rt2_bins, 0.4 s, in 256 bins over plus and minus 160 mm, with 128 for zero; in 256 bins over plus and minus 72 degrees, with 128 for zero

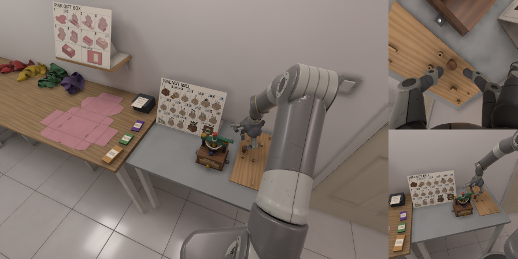R 635 -171 96, 3 1 -100, 98 22 3, 45, tips 0 -35 176, 30 124 157, 0 33 178, -30 125 157. Base. Camera 19 152 900, 67 -4 -74, -6 -100 0

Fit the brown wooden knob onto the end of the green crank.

0 127 127 115 128 129 127 178 128 128 128 128 128 128 128 128 128 128 128 128 128 128 128
